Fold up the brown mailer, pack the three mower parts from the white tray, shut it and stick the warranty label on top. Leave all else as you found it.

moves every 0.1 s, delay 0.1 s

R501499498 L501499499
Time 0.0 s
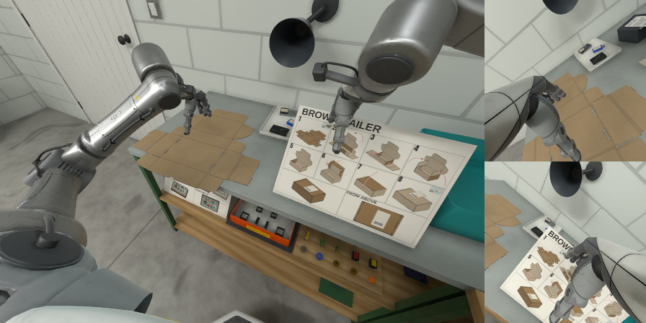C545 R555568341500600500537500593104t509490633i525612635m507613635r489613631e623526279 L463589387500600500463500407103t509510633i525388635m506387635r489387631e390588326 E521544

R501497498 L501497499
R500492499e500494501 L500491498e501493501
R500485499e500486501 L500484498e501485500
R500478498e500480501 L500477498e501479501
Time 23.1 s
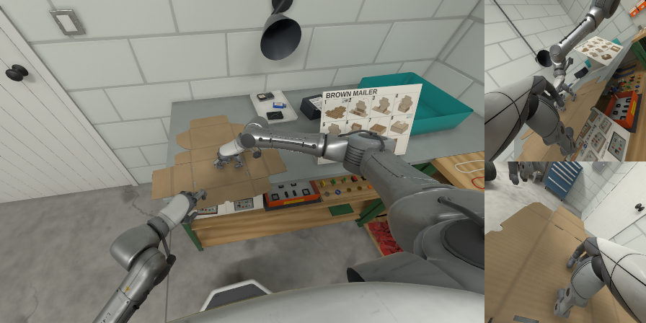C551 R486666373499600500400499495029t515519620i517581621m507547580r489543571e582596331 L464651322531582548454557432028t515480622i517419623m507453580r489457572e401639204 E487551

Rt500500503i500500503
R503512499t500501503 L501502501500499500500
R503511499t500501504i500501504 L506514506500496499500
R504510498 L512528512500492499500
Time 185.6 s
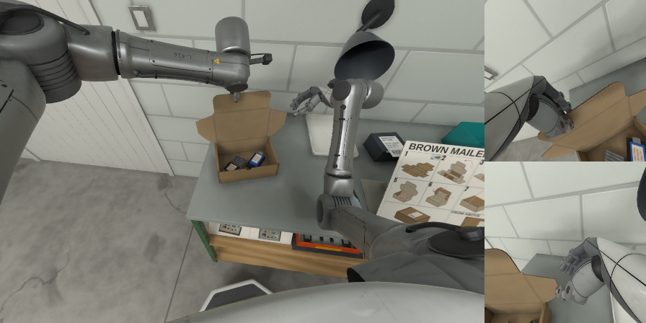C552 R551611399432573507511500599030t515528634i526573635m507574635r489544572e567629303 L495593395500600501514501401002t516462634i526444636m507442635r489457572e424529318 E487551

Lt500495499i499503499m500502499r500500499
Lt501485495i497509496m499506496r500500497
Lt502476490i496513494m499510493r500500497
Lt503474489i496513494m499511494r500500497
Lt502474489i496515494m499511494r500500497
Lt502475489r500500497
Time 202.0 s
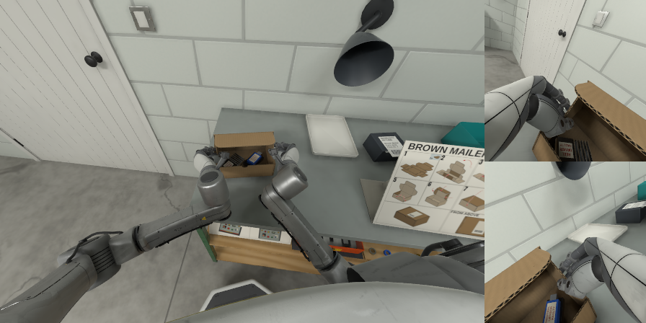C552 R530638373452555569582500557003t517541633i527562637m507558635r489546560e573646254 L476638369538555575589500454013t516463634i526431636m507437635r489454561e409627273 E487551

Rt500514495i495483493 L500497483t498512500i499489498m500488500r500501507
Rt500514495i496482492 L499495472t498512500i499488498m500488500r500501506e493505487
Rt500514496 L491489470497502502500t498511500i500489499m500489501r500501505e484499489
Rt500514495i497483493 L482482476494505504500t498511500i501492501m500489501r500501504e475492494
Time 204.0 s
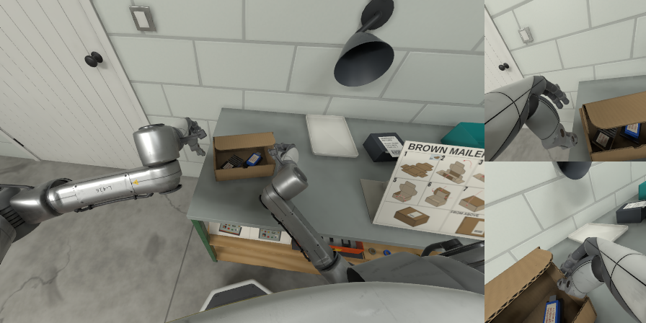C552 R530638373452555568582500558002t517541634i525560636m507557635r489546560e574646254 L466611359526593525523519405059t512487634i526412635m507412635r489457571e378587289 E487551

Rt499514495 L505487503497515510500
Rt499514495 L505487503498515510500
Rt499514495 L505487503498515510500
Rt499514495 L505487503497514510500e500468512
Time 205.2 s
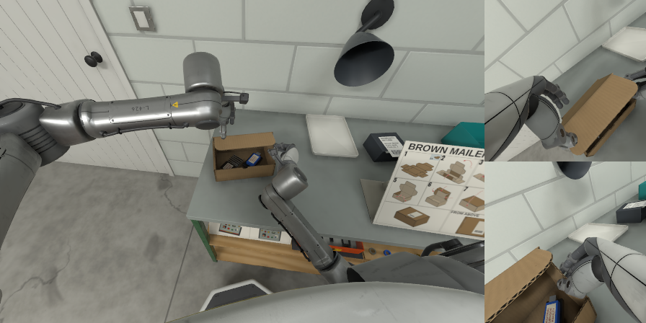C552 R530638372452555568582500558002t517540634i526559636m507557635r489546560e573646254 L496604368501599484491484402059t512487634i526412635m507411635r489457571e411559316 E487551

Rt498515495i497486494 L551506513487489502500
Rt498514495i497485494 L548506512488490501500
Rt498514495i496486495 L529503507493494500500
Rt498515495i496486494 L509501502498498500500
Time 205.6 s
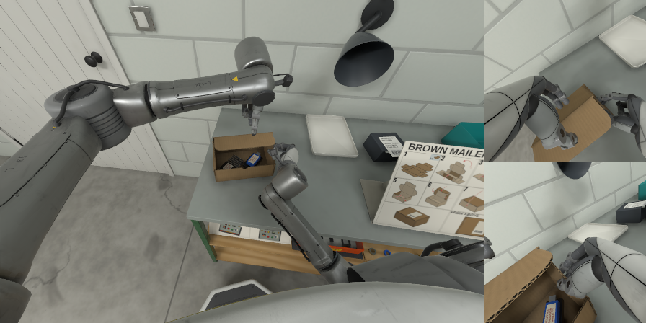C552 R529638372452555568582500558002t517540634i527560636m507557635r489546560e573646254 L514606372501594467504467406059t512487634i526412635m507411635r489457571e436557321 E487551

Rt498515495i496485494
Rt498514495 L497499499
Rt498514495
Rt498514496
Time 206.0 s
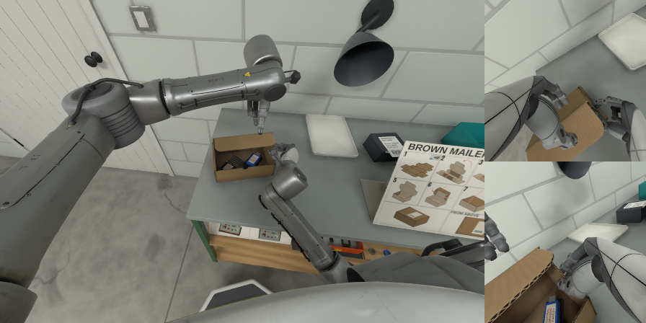C552 R530638372452555568582500558001t517541634i526560636m507557635r489546560e573646254 L515607372502594467504467406059t512487634i526412635m507411635r489457571e436557321 E487551

Rt498514495 L498507496503498500500
Rt498514495 L496521493507493501500
Rt498514495 L496528491511492501500
Rt498514495 L499526491515496502500
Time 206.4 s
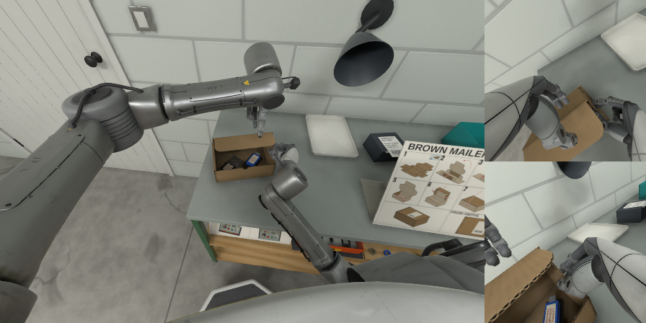C552 R530638372452555568582500558001t517541634i526560636m507557635r489546560e573646254 L514614370503597476512476404059t512487634i526412635m507411635r489457571e434562320 E487551

Rt498514495 L500518492514499502500e494510498
Rt498514495 L500508494e496504499
Rt498514495
Rt498514495
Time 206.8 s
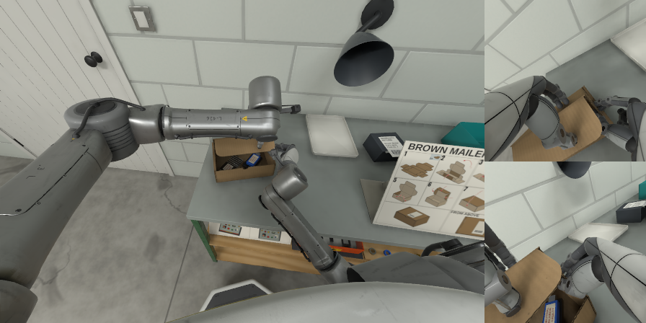C552 R530639372452555568582500558002t517540634i526559636m507557635r489546560e573646254 L514618369501599489513489401060t512487634i526411635m507410635r489457571e432565320 E487551

Rt498515495
Rt499508498i498492497m499500500 Lm500501501
R499498498t500501500i500501500m500501500 Lt500499500
Rt500499500 Lm500502501
R500499498 Lm500502500
R500499497i500500499m500501500
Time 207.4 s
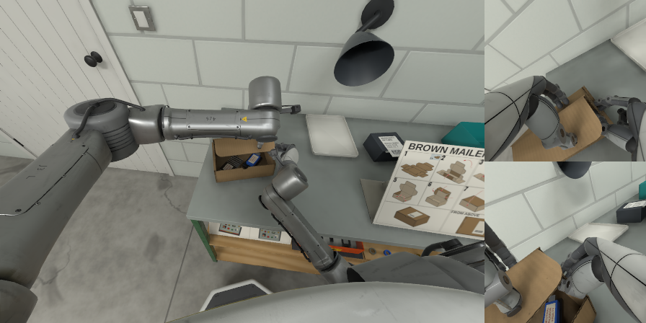C552 R530638372452555568581500558005t517538634i526561636m507558635r489546560e574646253 L514618369501599489513489402060t512487634i526411635m507410636r489457571e432565320 E487551

Rt500499500i500501500m500502500 Lm500502500
R499499497t499496500i500505500m500506500r500500501
Rt498490500i500511500m500511500r500498505 Lm500502500
R501498490t498489500i500511499m500513500r500499506
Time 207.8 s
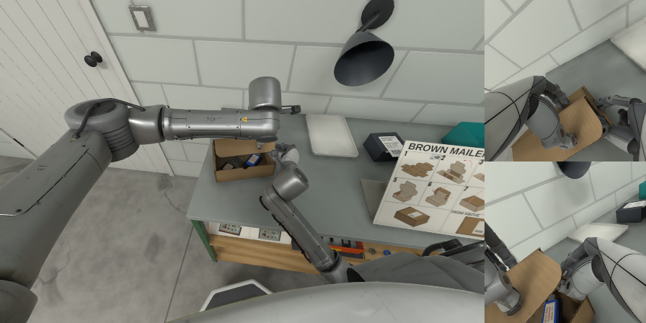C552 R530638371451555568581500558020t515532634i526569636m507566635r489545563e574646253 L514619369501599488513488402060t512487634i526411635m507411636r489457571e432565320 E487551

R504496477t498489500i500510499m500513500r500499506
R509494471499497499500t498489500i500509500m500511500r500499506e515497478
R514491474498493498500t498489500i500510500m500511500e530492486
R519490484496489496500t498489500i500510500m500511500r500499503e543487499 L500500499t500498500
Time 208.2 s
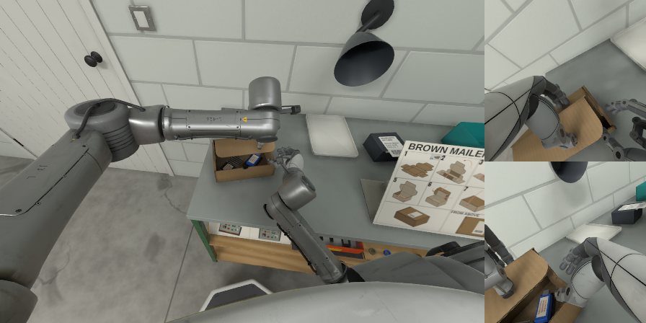C552 R533636361449557565578500562044t513519634i526580635m507580635r489544570e581645245 L514619369501599488513488402060t512487634i526411635m507411636r489457571e432565320 E487551

R522489495495486495500t499492500i500509500m500509500e552482512 Lm500502499
R522488502495484494500
R519489505495483494500t500499500
R514491509496483494500t500501500
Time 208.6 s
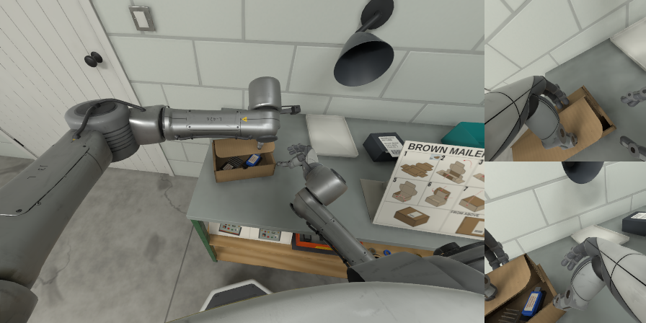C552 R542633361441566547562499578061t512512634i526589635m507588635r489543571e603635251 L514619369501599488513488402060t512487634i526411635m507412635r489457571e432565320 E487551

R508493513497483494500
R503495516498482494500
R501496518499482494500e534464533
R501496518499483494500
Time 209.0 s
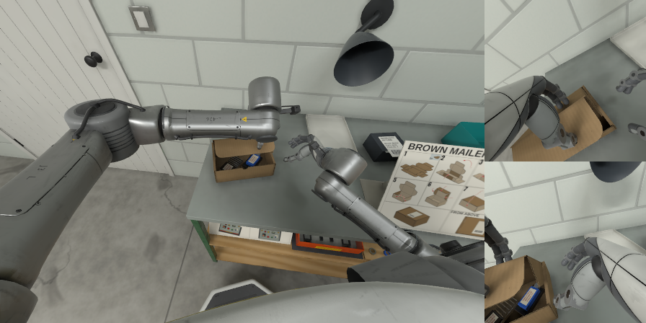C552 R544631367437572529539498592060t512513634i526589635m507589635r489543571e620621263 L514619369501599488513488402059t512487634i526411635m507412635r489457571e431565320 E487551

R501496518499483494500
R501497518499483494500 Lm500501500
R501497519499483494500
R501496519499483494500
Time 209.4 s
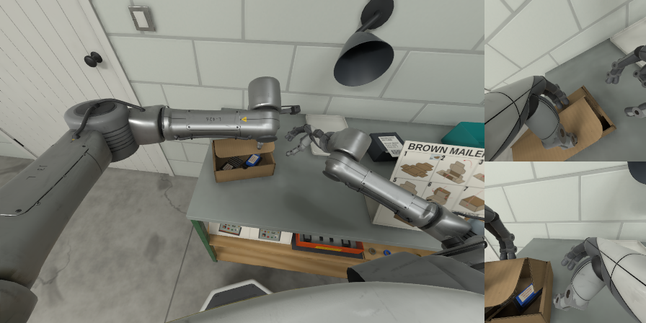C552 R545630375439579509511497599060t512513634i526589635m507589635r489543571e629605276 L514619369501599488513488402059t512487634i526411635m507412635r489457571e431565320 E487551

R500497519499482493500
R499497519499482493500
R498498519499483494500 Lt500498500m500501501
R495500521499483495500
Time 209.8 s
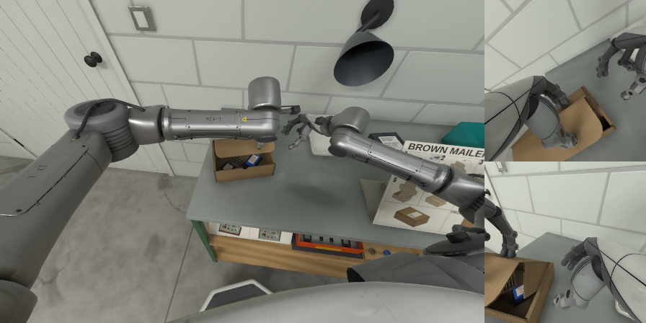C552 R545630382446584494488499599060t512513634i526589635m507589635r489543571e632588291 L514619369501599488513488402059t512487634i526411635m507412635r489457571e431565319 E487551

R490504525500483495500
R486507527501483496500
R483509527502482496500
R482509527502482496500
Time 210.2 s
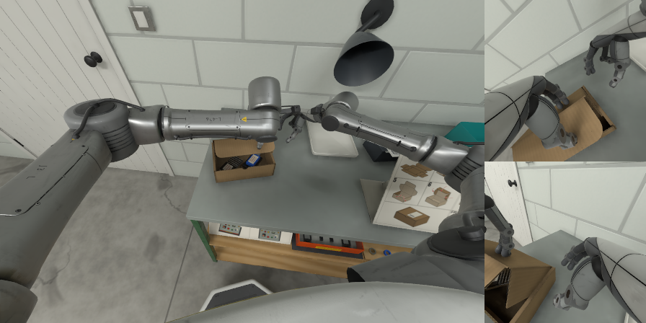C552 R540634393454587481462500593060t512513634i526589635m507589635r489543571e624582306 L514619369501599488513488402059t512487634i526411635m507412636r489457571e431565319 E487551

R481510526502482496500
R480519521501482498500 Lm500500499
R479532513500482500500
R483531505500486501500 Lt500498499
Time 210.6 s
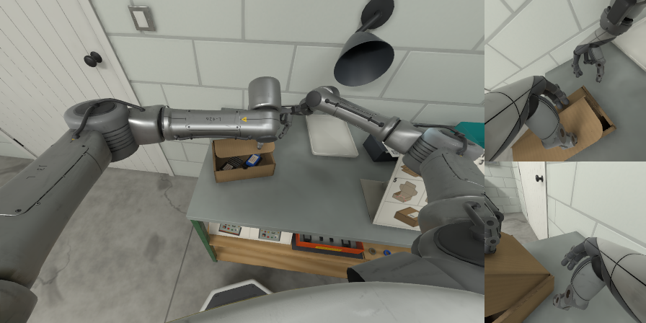C552 R531645402463587469436500577060t512513634i526589635m507589635r489543571e608586320 L514619369501599488513488402059t512487634i526411635m507412635r489457571e431565319 E487551

R491515500500494501500
hold
L500499498501500500500
hold
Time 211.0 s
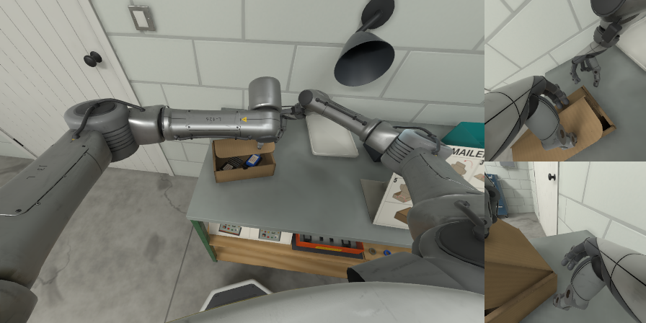C552 R530647402463587468434500576060t512513634i526589635m507589635r489543571e604589322 L514619369501599488513488402058t513486633i526411635m507412635r489457571e431565319 E487551

hold
Lt500499501
hold
R498498498
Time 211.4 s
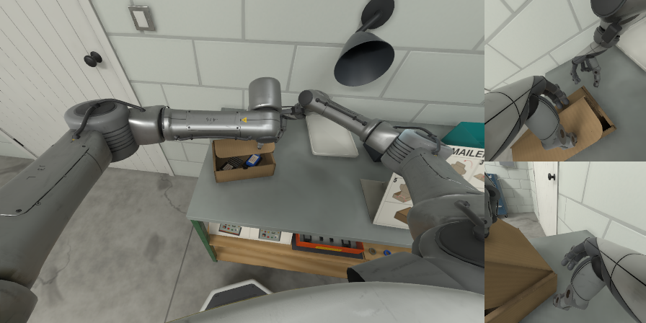C552 R530647402463587468435500576060t512513634i526589635m507589635r489543571e604589321 L514619369501599488513488402058t513486634i526411635m507412635r489457571e431565319 E487551

hold
hold
hold
R495504492500498500500 L499499498t500500501
R491508485 Lt500501500
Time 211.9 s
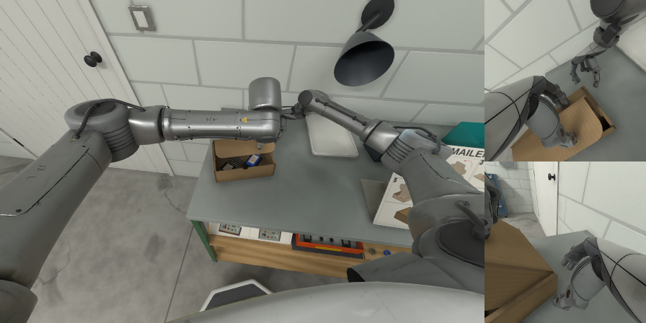C552 R530647402463587468434500575060t512513634i526589635m507589635r489543571e604589321 L514619369501599488513488402058t513486634i526411635m507412635r489457571e431565319 E487551

R491507483499498501500
R494504486 L499500498502500500500
R497502491 L500505496508500501500
L500510496515500502500
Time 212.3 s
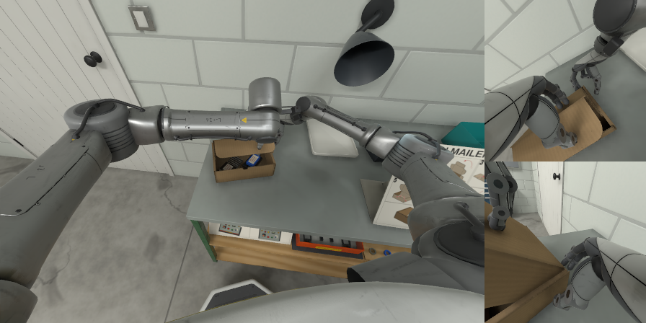C552 R527650396463587466432500574060t512513634i526589635m507589635r489543571e605591319 L514619369501600491513491401059t512487634i526411635m507412635r489457571e431566319 E487551

L499516499518500502500
L498520502518500502500
L498523505513500502500
R499499499 L498523507509500501500e505513497
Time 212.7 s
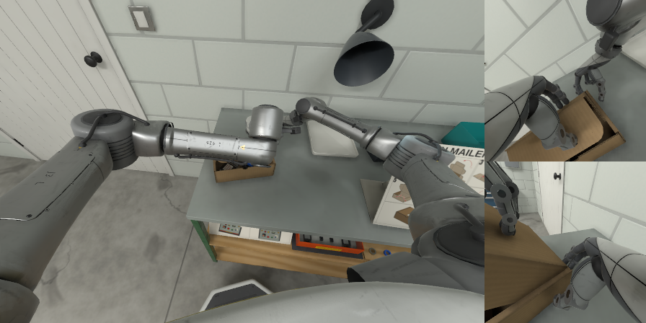C552 R527650396463587466432500574060t512513634i526589635m507589635r489543571e605591319 L514627371498599516513516402062t512489634i526411635m507412635r489457571e431572318 E487551

L499523502512500502500t501497500
Ri500499500 L499520494517500503500t501495500
L500518488520500503500
L501516488519500502500t501494500
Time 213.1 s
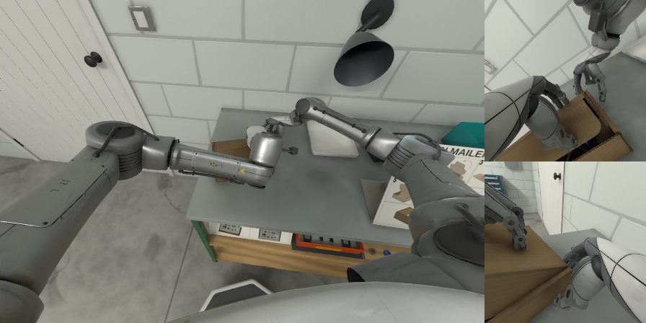C552 R527650395463587466433500574060t512513634i526590635m507589635r489543571e605591319 L514635370495594533512533406062t512490634i526411635m507412635r489456571e433580315 E487551

Ri500498500 L500509492512500501500t501494500
Lt501493500r500500501
hold
L499500500t501493500
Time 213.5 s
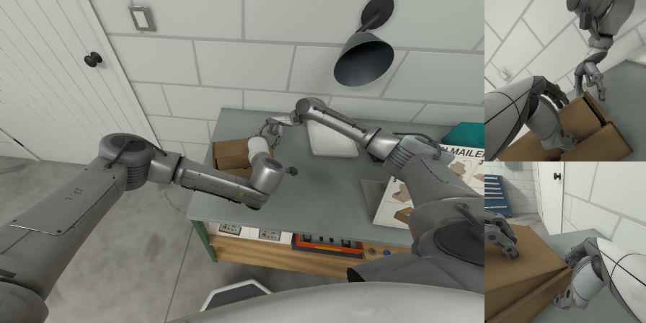C552 R527650396463587466433500574060t512513634i526589635m507589635r489543571e605591319 L514638368494589546511546412061t512489634i526411635m507412635r489456571e434583314 E487551

R499499499 L499500499501500500500e502498501
R498499503i500497500 L499498492504500500500t501493500r500501501e502501500
R498499507 L499496484507500500500e502504499
R499498505i500499500 L499499482503500500500e501504499
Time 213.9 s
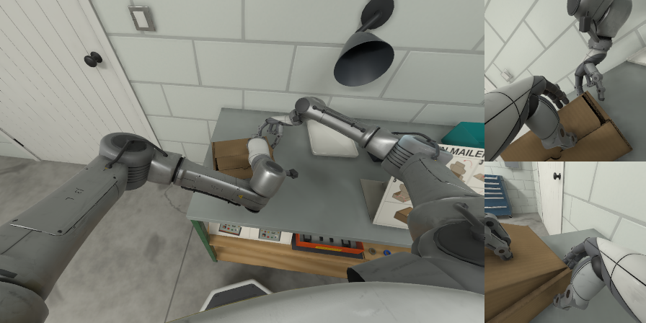C552 R526650398463587466432500574059t512513634i526587635m507589635r489543571e604591320 L514637364494586551511551415056t513483634i526410635m507411635r489457572e435583314 E487551

R499498501i500501500 L500503484495500500500t500501500r500500499
L500507488488500499500t499504500
L500511492483500498500
Ri500501500 L500515495481500497500t499503500i500502500m500502501
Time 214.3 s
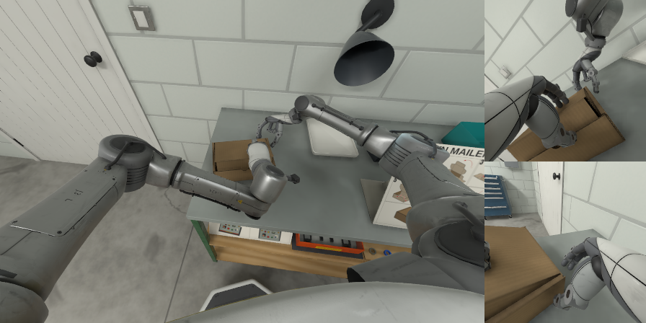C552 R526650398463587466432500574059t512513634i526588635m507589635r489543571e603591321 L514640360495593537512537408059t513485634i526410635m507409635r489457571e433584314 E487551

L500515497483500497500m500503501e497501499
L500509498490500498500m500504500
L500502498496500499500
Li500499500
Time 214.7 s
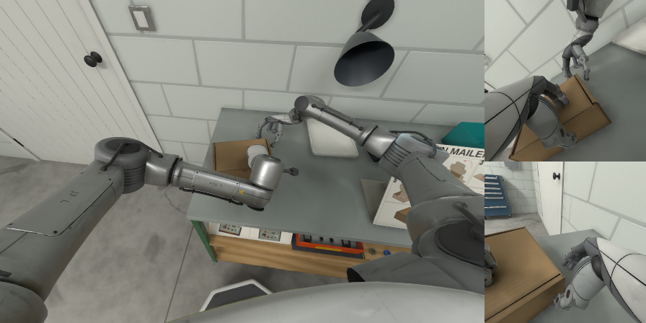C552 R526650398463587466432500574059t512513634i526588635m507589635r489543571e603591321 L515645358497598521513521403059t512487634i526412635m507411635r489457571e432585313 E487551

Lm500503500
R500496499t500501500i500498500m500498500 L498496499t500498500i500502500m500503500
R501485501t501504500i500495500m500495500 L497477500500501500500t501495500i500506500m500505500
R502471503i500495500m500495500 L494458501501503500500t501492500i500509500m500507500e489476508
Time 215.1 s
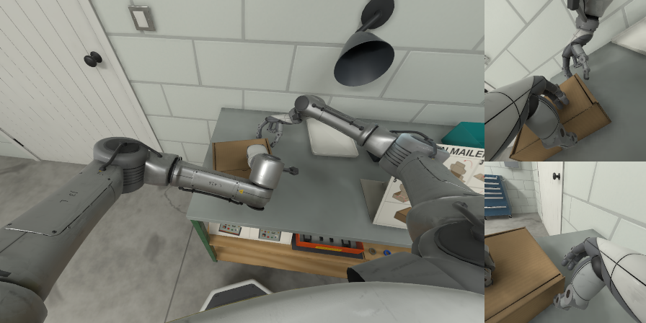C552 R527648398463587466432500574056t513514634i526586635m507587635r489543571e604590321 L515641358498598521512521403054t513485634i526414635m507414635r489457571e431583314 E487551

R503464503t501504500i500495500m500495500 L486458503502509501500t502490500i500510500m500509500
R501464499501501499500t501504500i500495500m500495500 L478467506502515501500t502490500i500505500m500505500
R494471486504503498500t501504500i500495500m500495500 L472476509502518501500t500497500i500505500m500505500
R486479471507506497500t501504500i500495500m500495500e525489486 L472479510503519501500t500497500i500504500m500504500
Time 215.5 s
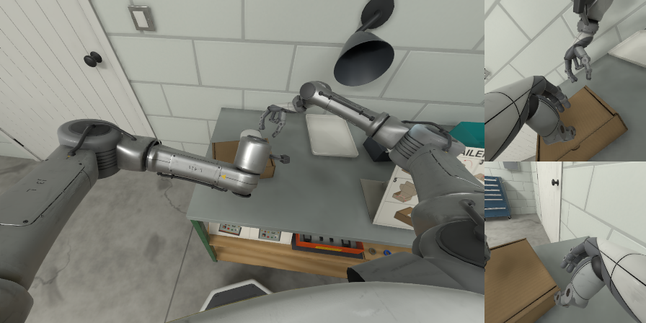C552 R527634397464588469434499575044t513519634i526580635m507580635r489543571e609583320 L507626362500597524493524403035t514474634i526423635m507423635r489457571e416571315 E487551

R481489460508508497500t501505500i500495500m500495500 L473481509503519501500i500501500m500502500
R478496454509509497500t501505500i500495500m500495500 L473480508502518501500t500493499i500503500m500504499r500499498e457474489
R476501453509509497500t501505500i500495500m500495500 L472481509502518500500t500499500i500501500m500501500r500499500e460474487
R475501453509508497500t501505500i500495500m500495500 L472481510502518500500t500497500i500502500m500502500
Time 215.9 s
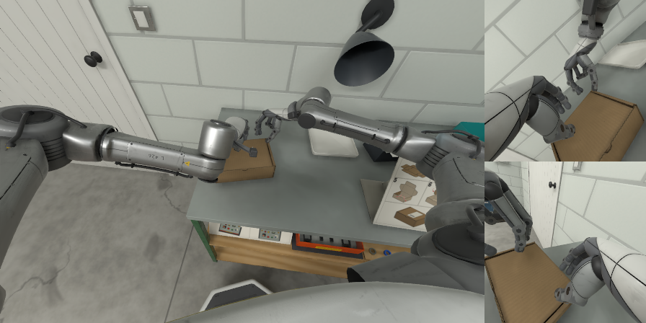C552 R518632381466593486444492583032t514525634i526573636m507573635r489543571e619585311 L496618366506596527467527410027t515470634i526427635m507427635r489456570e398561311 E487551

R475501454509508497500t501505500i500495500m500495500 L472481510503518501500t500502500i500499500m500499500r500500501
R476501454510509497500t501505500i500494500m500495500 L472481510503518501500
R476501454510509497500t501505500i500494500m500495500 L472481510502519500500
R477501454509509496500t501505500i500494500m500495500 L472481510502519500500
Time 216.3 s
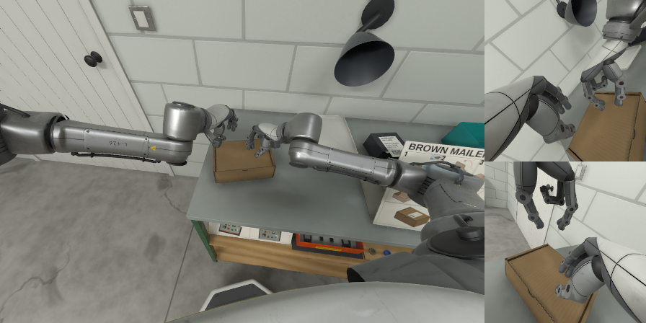C552 R507632360471595506456481588018t515532634i526565636m507566635r489543571e615603302 L483609372513595528440530426030t515472634i526426635m507426635r489456571e384550304 E487551

R476502455509509496500t501505500i500494500m500495500 L472482510502518501500
R476502455510509496500t501505500i500494500m500495500 L472481510502518501500i500501500
R476502455510509496500t501505500i500494500m500495500 L473481510502518500500
R476502455509509496500t501505500i500494500m500495500 L473480510502518500500
